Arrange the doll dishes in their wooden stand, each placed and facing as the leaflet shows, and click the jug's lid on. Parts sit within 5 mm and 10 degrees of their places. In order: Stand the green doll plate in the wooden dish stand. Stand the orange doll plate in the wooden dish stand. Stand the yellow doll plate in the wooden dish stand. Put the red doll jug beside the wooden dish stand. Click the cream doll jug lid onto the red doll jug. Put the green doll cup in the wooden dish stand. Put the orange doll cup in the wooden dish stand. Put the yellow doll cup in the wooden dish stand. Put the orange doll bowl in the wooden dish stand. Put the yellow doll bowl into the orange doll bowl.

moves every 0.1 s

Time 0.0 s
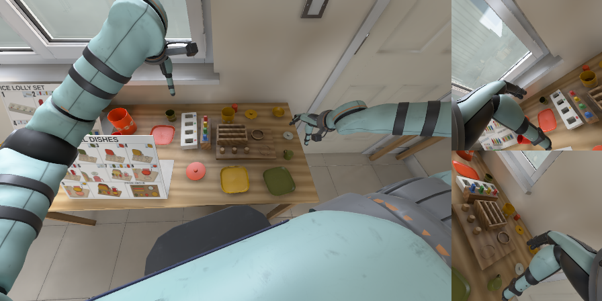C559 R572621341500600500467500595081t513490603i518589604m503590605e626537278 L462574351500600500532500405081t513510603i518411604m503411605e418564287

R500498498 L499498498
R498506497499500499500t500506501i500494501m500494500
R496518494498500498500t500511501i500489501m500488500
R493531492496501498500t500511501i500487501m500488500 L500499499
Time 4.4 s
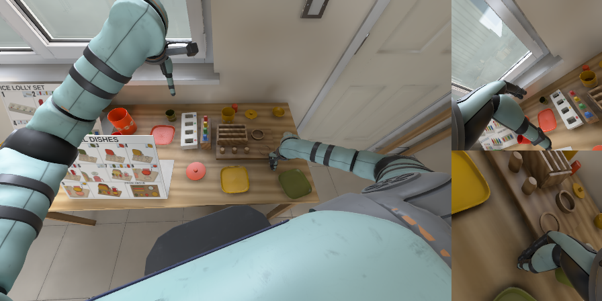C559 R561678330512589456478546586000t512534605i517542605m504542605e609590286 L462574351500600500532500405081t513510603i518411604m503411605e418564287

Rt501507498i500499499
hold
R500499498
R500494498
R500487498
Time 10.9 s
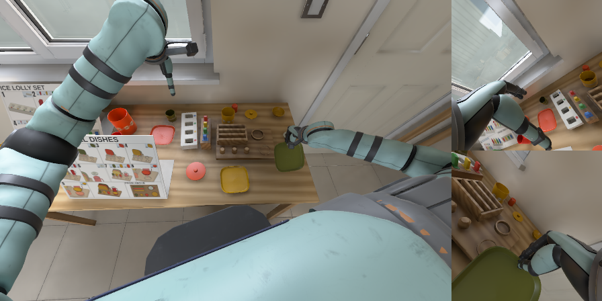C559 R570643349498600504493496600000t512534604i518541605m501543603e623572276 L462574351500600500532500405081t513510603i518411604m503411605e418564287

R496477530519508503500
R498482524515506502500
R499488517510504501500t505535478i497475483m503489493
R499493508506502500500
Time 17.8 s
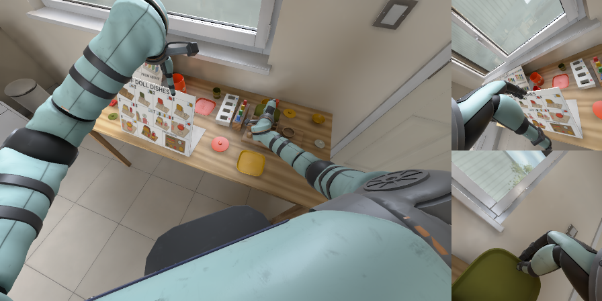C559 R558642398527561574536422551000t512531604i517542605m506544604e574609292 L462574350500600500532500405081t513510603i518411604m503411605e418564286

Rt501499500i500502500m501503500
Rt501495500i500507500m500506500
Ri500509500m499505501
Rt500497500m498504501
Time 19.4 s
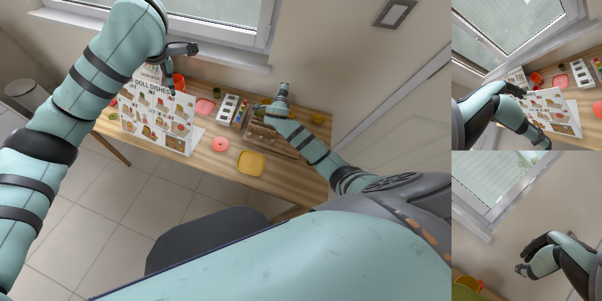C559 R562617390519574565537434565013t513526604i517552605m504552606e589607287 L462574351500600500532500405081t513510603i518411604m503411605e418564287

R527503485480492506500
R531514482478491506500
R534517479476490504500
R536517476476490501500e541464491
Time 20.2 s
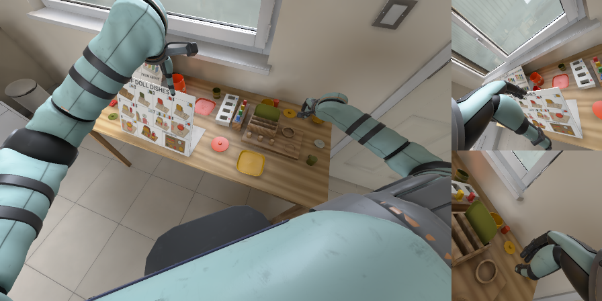C559 R589630371506599513515486598013t513526604i517552605m504552606e618582278 L462574351500600500532500405081t513510603i518411604m503411605e417564287

R509502493495497498500
hold
R500499499499500500500
hold
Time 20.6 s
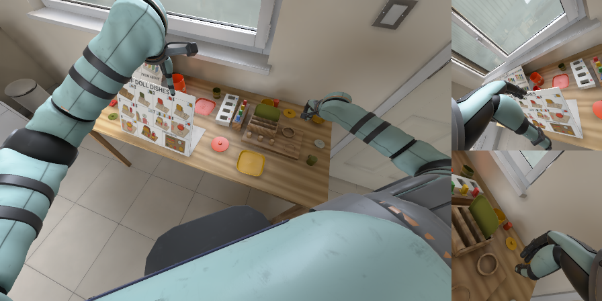C559 R590630370507599510513489599013t513526604i517552605m504552606e620579278 L462574351500600500532500405081t513510603i518411604m503411605e418564286

hold
hold
B504500506
B511501517
B519502529
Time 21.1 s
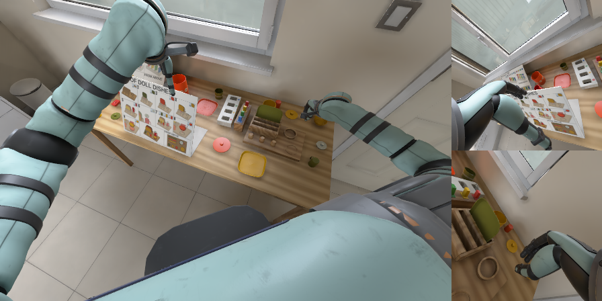C559 R590630371507599510513489599013t513526604i517552605m504552606e619579280 L462574351500600500532500405081t513510603i518411604m503411605e417564288

R497499502 B527503541
B534504551
B539505559
B544506566
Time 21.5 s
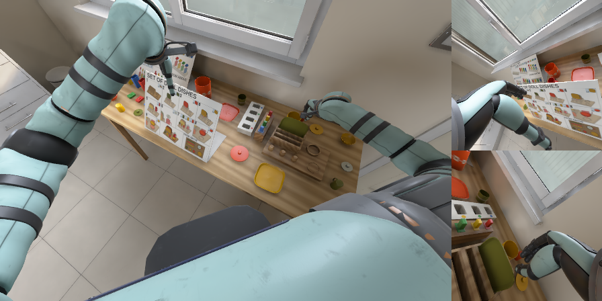C559 R590630370507599510513490599013t513526604i517552605m504552606e619579278 L462574351500600500532500405081t513510603i518411604m503411605e417564287

B547507571
B549508574
B550508576
B549507575
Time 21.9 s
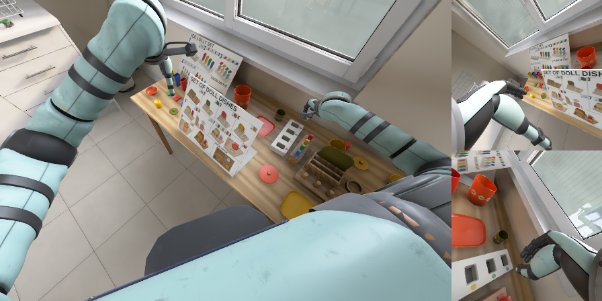C559 R590630370507599509513490599013t513526604i517552605m504552606e619579278 L462574351500600500532500405081t513510603i518411604m503411605e417564286

B547507572
B544506567
B539505560
B534505552
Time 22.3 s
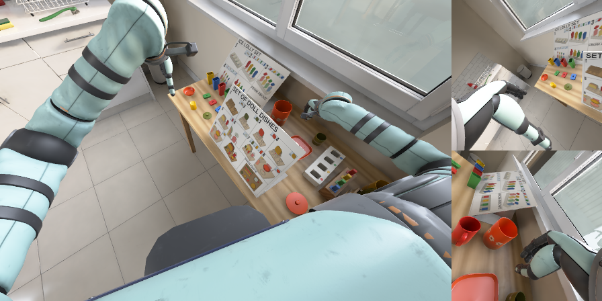C560 R590630369507599509513490599013t513526604i517552605m504552606e620579276 L462574350500600500532500405081t513510603i518411604m503411605e418564285

B528504542
B520502530
B512501518
hold
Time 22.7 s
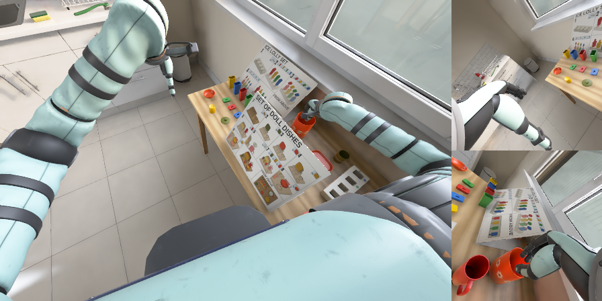C560 R591630369507599509513490599013t513526604i517552605m504552606e621579276 L463574350500600500532499405081t513510603i518411604m503411605e419564285

hold
hold
hold
hold
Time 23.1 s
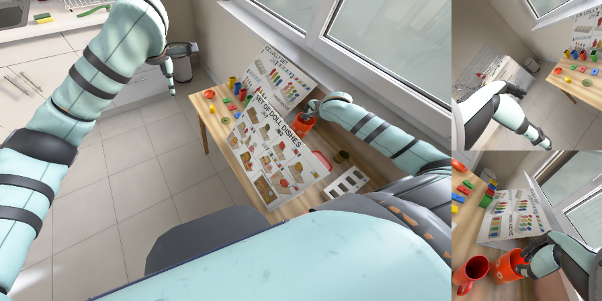C559 R590630370507599510513489599013t513526604i517552605m504552606e619579278 L462574351500600500532500405081t513510603i518411604m503411605e417564287

hold
hold
hold
R501498497500499500500
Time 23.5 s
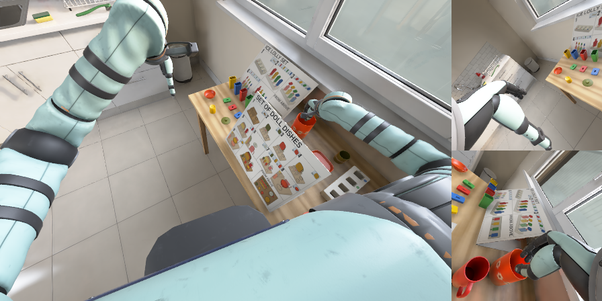C559 R590630370507599509513490599013t513526604i517552605m504552606e620579277 L462574350500600500532500405081t513510603i518411604m503411605e418564286

R503503497497496500500
R505510496494493501500
R508521492491490501500
R513530487488487500500 L499499499
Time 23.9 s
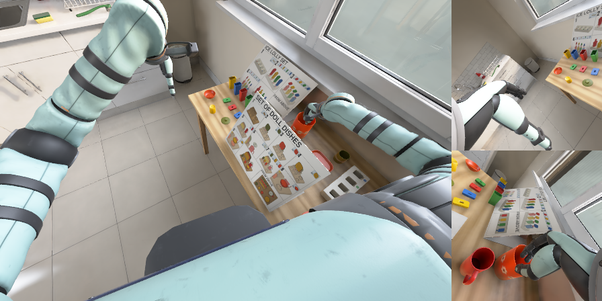C559 R592634369506600504505496600013t513526604i517552605m504552606e621576279 L462574351500600500532500405081t513510603i518411604m503411605e418564287

R518531479485486501500
R520530472483486501500
R521530473483486499500
R520530478483486498500
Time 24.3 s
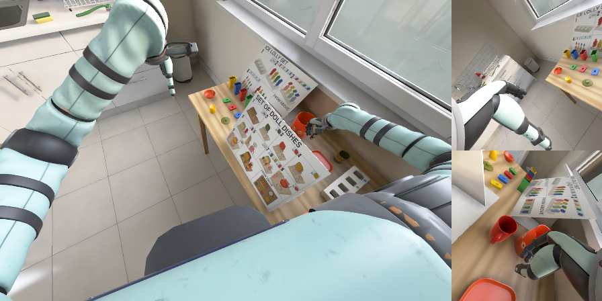C559 R601651357508597479481523596013t513526604i517552605m504552606e621573280 L462574351500600500532500405081t513510603i518411604m503411605e417564287

R518529485484486498500
R515526491486487497500
R510520495490490497500
R506514497494493498500
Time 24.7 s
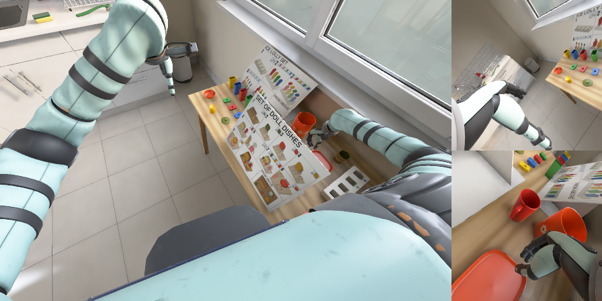C559 R608663352516591461465542584013t513526604i517552605m504552606e615580285 L462574351500600500532500405081t513510603i518411604m503411605e417564286

R503507497497497499500
R501501498499499499500
hold
hold
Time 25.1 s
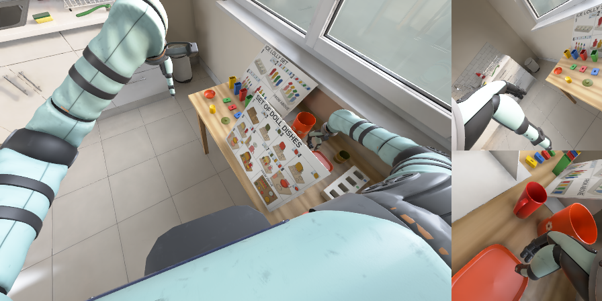C559 R610666352518589459463545581013t513526604i517552605m504552606e614582287 L462574351500600500532500405081t513510603i518411604m503411605e417564286

hold
hold
R498508501
R497518502
R498520501
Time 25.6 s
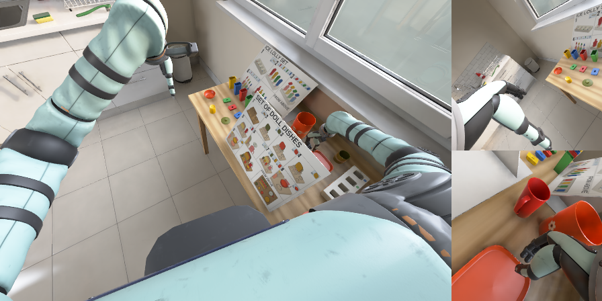C559 R609670353518589459463545581013t513526604i517552605m504552606e611585289 L462574351500600500532500405081t513510603i518411604m503411605e418564287

R499517500
R500512498
R500507496
R501504495
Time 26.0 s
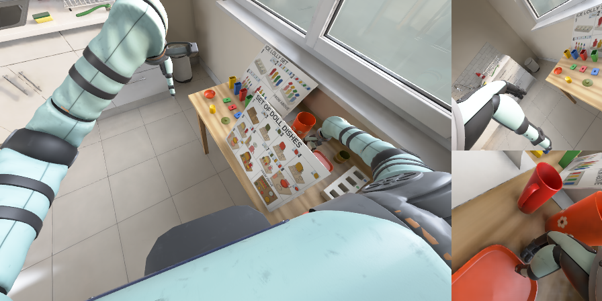C559 R609676352518589459463545581013t513526604i517552605m504552606e607589290 L462574350500600500532500405081t513510603i518411604m503411605e418564286

R502501495t500503500i500499501m500497500
R501501496t500505500i500497501m500495500
R499502499t500505500i500497501
R498502501t500505500i500496500m500495500
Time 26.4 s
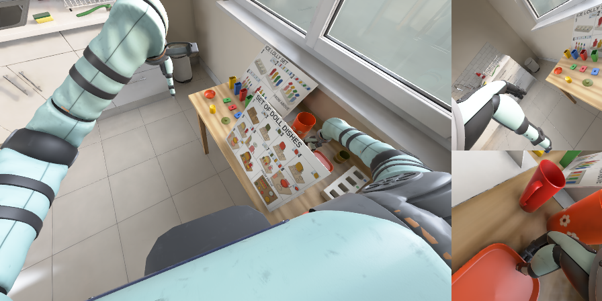C559 R609677352518589459463545581004t513530605i517547605m504547605e607589290 L462574351500600500532500405081t513510603i518411604m503411605e418564287

R499501501t500505500i500497500m500496500
Rt500503500i501497501m500497501
Rt501507498i500499500m500499500
Rt503523490i499491495m500495497
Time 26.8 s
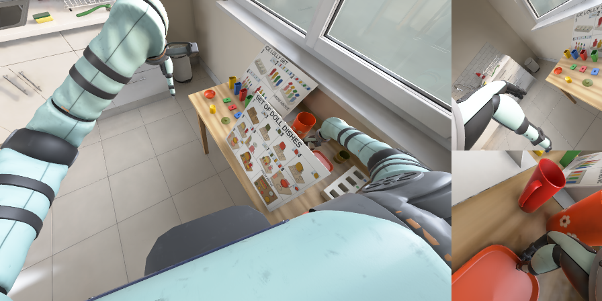C559 R609678353519589459463545581000t513531605i518542605m504543605e606590291 L462574351500600500532500405081t513510603i518411604m503411605e418564287

Rt505535479i498483488m500490493
Rt506538475i499479485m501489492
R499499499t506537476i499477485m500487492
R499493499t505535477
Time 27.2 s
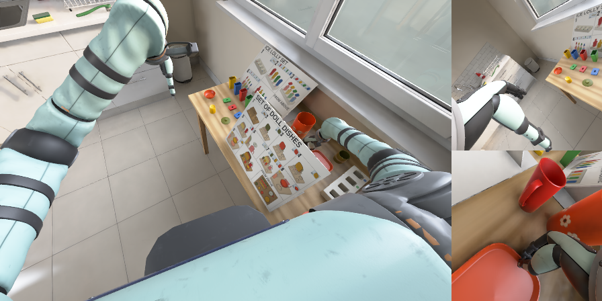C559 R609678353519589459463545581000t513535604i517543604m504543604e606590291 L462574351500600500532500405081t513510603i518411604m503411605e418564287

R499487499
R500480498
R499477498
R499477498
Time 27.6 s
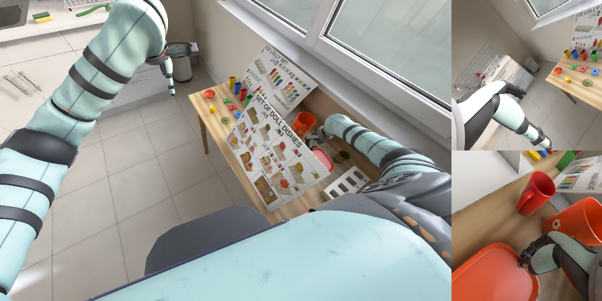C559 R609671352519589459463545581000t513535604i517543604m504543604e610585288 L462574350500600500532500405081t513510603i518411604m503411605e417564286

R499479499
R500487499
R500494499
hold
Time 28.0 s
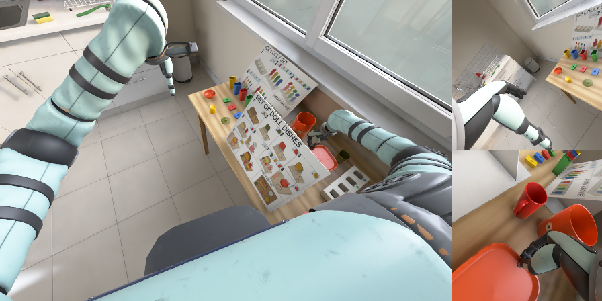C559 R609666353519589459463545581000t513535604i517543604m504543604e613582287 L462574351500600500532500405081t513510603i518411604m503411605e418564286

hold
hold
R499484499
R499469499501501500500
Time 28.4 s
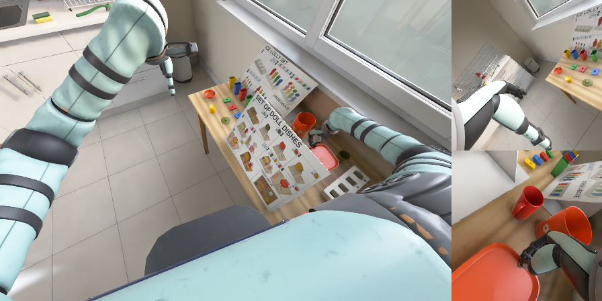C559 R609661353518589459463545582000t513535604i517543604m504543604e614581287 L462574351500600500532500405081t513510603i518411604m503411605e417564286

R499456499504505501500
R500448498507508502500
R499451498511512503500
R499459498514516503500
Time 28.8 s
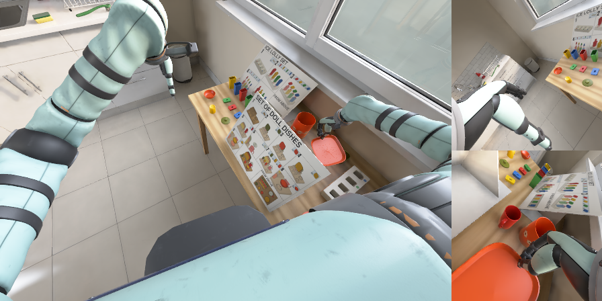C559 R609644353512594468473535590000t513535604i517543604m504543604e624565280 L462574351500600500532500405081t513510603i518411604m503411605e417564286

R498470498515517503500
R497478498515516502500e509481483
R498484498514515501500
R498488497513514500500
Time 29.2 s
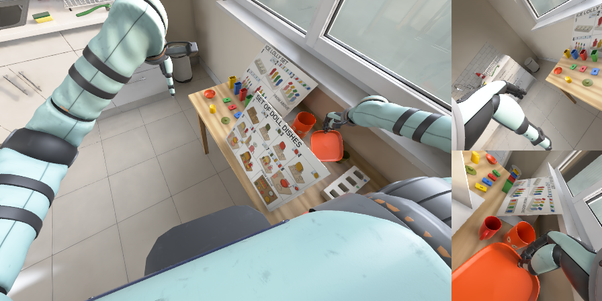C559 R608633353504599490498510599000t513535604i517543604m504543604e628555272 L462574351500600500532500405081t513510603i518411604m503411605e418564287

R498487496514515500500
R499486494515516500500
R500485493515517499500
R501485492515517499500
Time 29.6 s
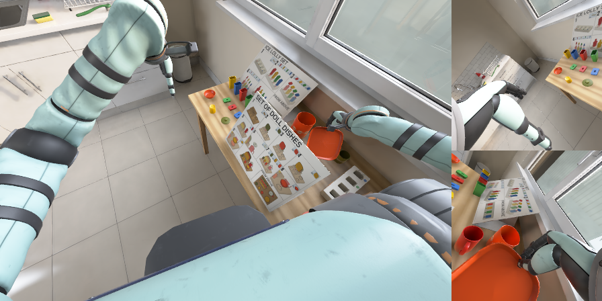C559 R608627352505599511522488597000t513535604i517543604m504543604e630561262 L462574351500600500532500405081t513510603i518411604m503411605e417564287

R502485490515517498500
R503484489516517498500
R504484488515517498500
R504485488514515498500
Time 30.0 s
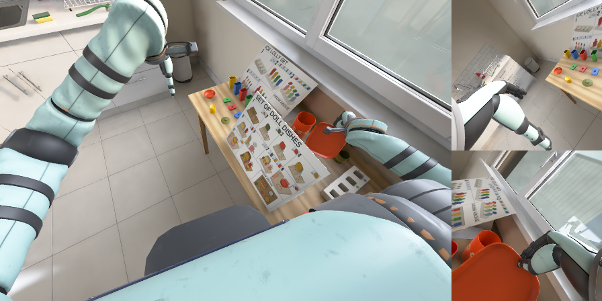C559 R610620348512594531545467583000t513535604i517543604m504543604e626576249 L462574351500600500532500405081t513510603i518411604m503411605e418564287

R503487490511512499500
R502491492508508499500
R501495495504504499500t505534478i498476484
hold
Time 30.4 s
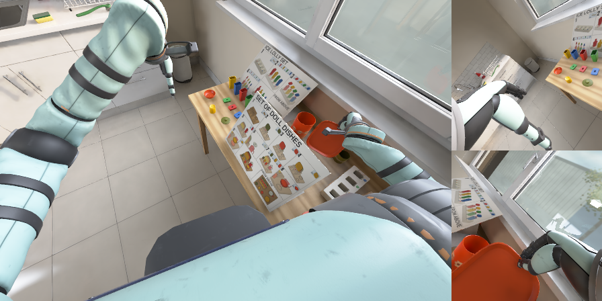C559 R611617346516591539552459574000t513535604i517543604m504543604e622584243 L462574351500600500532500405081t513510603i518411604m503411605e418564287

hold
hold
hold
B498500500
B492500500
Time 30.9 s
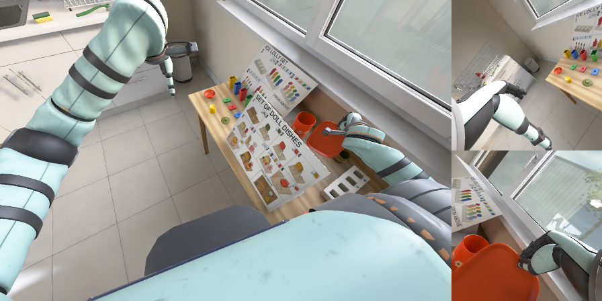C559 R611617346517591539552459575000t513535604i518542604m504543604e622584243 L462574351500600500532500405081t513510603i518411604m503411605e418564286

B482500500
B473500500
B464499500
B456499499
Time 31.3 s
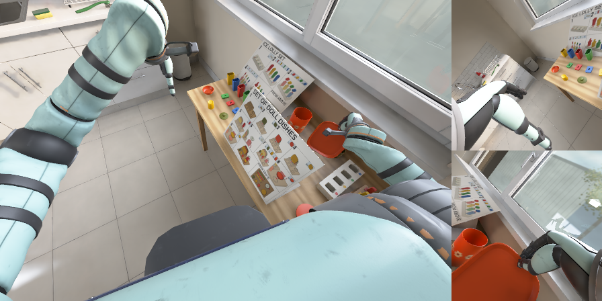C560 R611617345517591538552459575000t513535604i518542604m504543604e624583238 L462574350500600500532500405081t513510603i518411604m503411605e419564283

B449500499
B444500499
B439499499
B435499499
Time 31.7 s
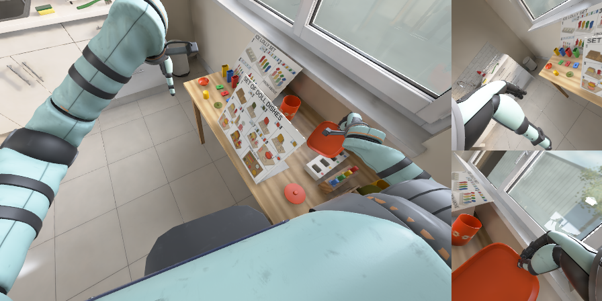C559 R611617346517591538552459575000t513535604i518542604m504543604e623584242 L462574350500600500532500405081t513510603i518411604m503411605e418564286

B433499500
B432499500
B432499499
B434499499
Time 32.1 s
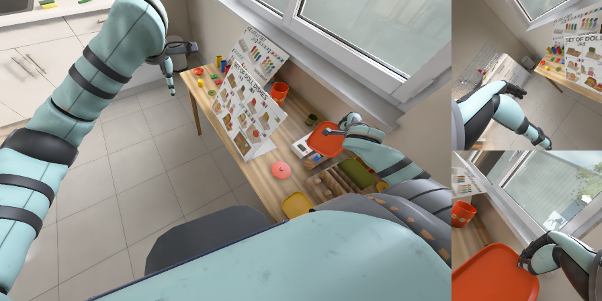C559 R611617346517591539552459574000t513535604i518542604m504543604e622584244 L462574351500600500532500405081t513510603i518411604m503411605e417564287

B438499499
B442500499
B447500499
B454499500
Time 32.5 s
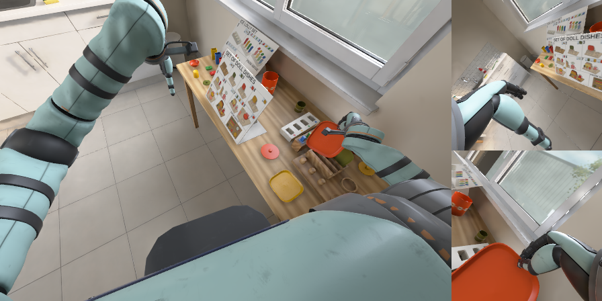C559 R610617347516591539552459574000t513535604i518542604m504543604e622584244 L462574351500600500532500405081t513510603i518411604m503411605e417564288

B462499500
B471500499
B479500499
B488500500
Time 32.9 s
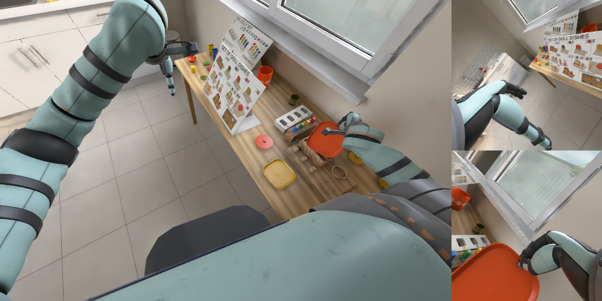C559 R610617347516591539552459574000t513535604i518542604m504543604e622584244 L462573351500600500532500405081t513510603i518411604m503411605e417564287

hold
hold
hold
hold
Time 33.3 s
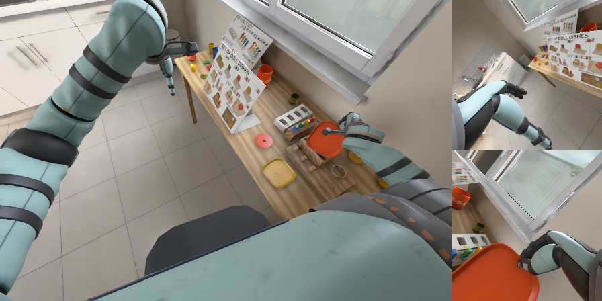C559 R611617346517591538552459575000t513535604i518542604m504543604e623584243 L462574351500600500532500405081t513510603i518411604m503411605e418564286

hold
hold
hold
hold
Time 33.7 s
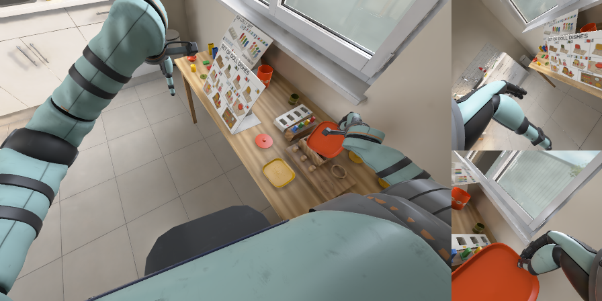C559 R611617346516591539552459574000t513535604i518542604m504543604e622584244 L462574351500600500532500405081t513510603i518411604m503411605e417564287

hold
R500501500503504497500
R501504501506508493500
R501508503509512489500
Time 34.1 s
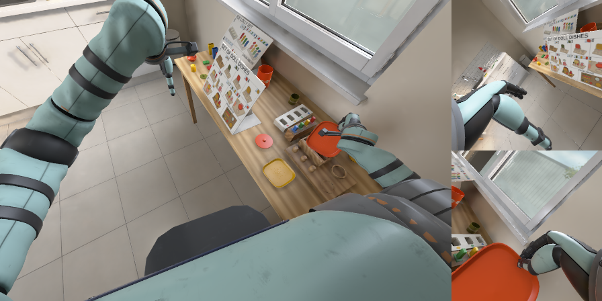C559 R611619347523588541554453569000t513535604i518542604m504543604e619589244 L462574351500600500532500405081t513510603i518411604m503411605e418564287

R500510504511515487500
R500511505511516485500e469536514
R500511505510517484500e469530518
R500511505509516484500
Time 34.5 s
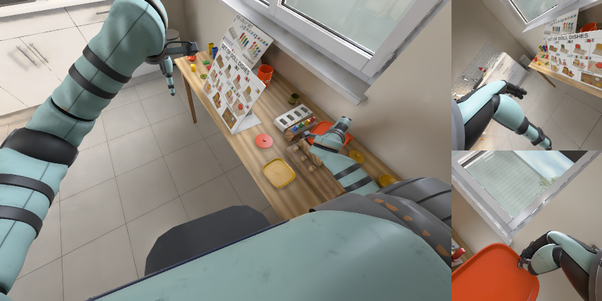C559 R613623350552573545556432547000t513535604i518542604m504543604e606605249 L462574351500600500532500405081t513510603i518411604m503411605e418564287

R500509505508515484500
R500507504506512487500
R500504502503508491500
R500502500502504496500
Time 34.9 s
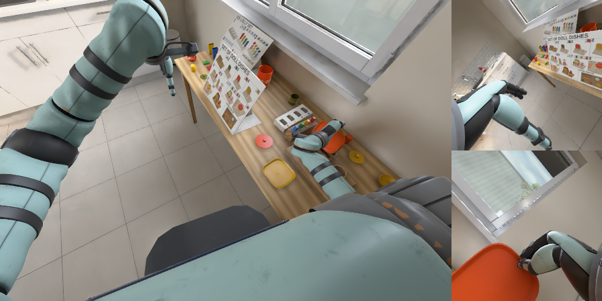C559 R614627351571558540549419531000t513535604i518542604m504543604e596612256 L462574351500600500532500405081t513510603i518411604m503411605e418564287

R500500499501501499500t505534479i498476484m500486491
R500499499
R499498499
hold
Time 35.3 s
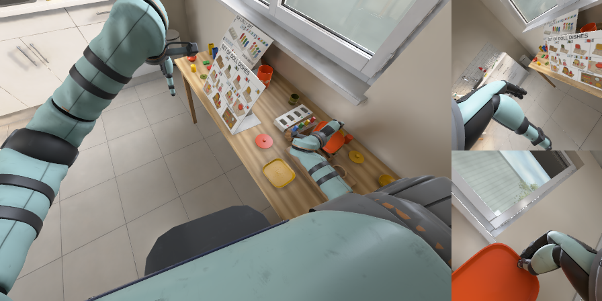C559 R614627352573556539548417530000t513535604i517542604m504543604e595612257 L462574351500600500532500405081t513510603i518411604m503411605e418564287

hold
R504499501500502501500
R509501503500503502500
R506504502500502502500
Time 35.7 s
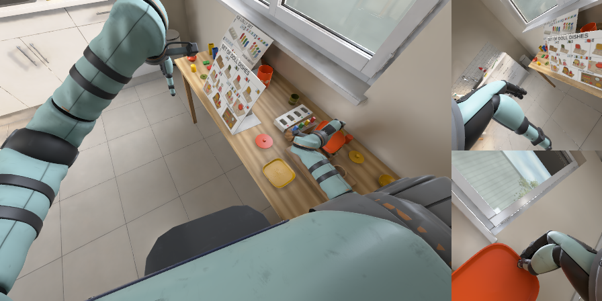C559 R616629353573557537550418528000t513535604i517542604m504543604e595613258 L462574351500600500532500405081t513510603i518411604m503411605e418564287

R502506500
R499508498
R499510498
R499512498e499501503
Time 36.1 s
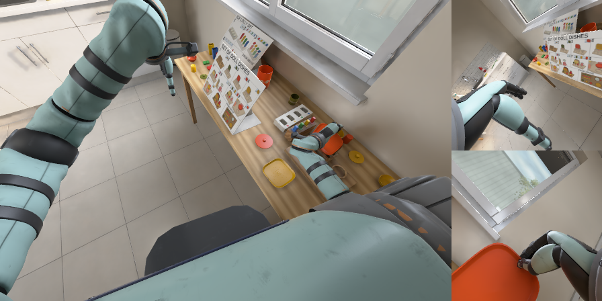C559 R616633353573558536551418528000t513535604i517542604m504542604e593613259 L462574351500600500532500405081t513510603i518411604m503411605e418564287

R499514498
R499515499
R498513499
R498510499
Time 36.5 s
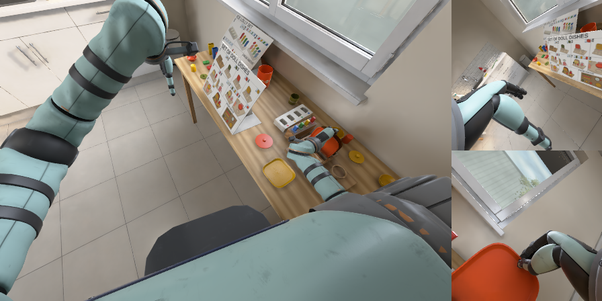C559 R616640353573558536550418528000t513535604i517542604m504543604e592614260 L462574351500600500532500405081t513510603i518411604m503411605e418564287

R499507498
R500504498
hold
R499498499
hold
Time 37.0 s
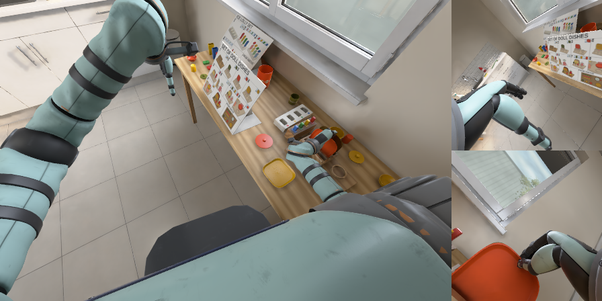C559 R616642353573558536550418528000t513535604i517542604m504543604e591614260 L462574351500600500532500405081t513510603i518411604m503411605e418564287

Rt503527486i499481489m500490494
Rt501510496i500493497m500496498
Rt500499500i500501500m500501500
Rt500499500
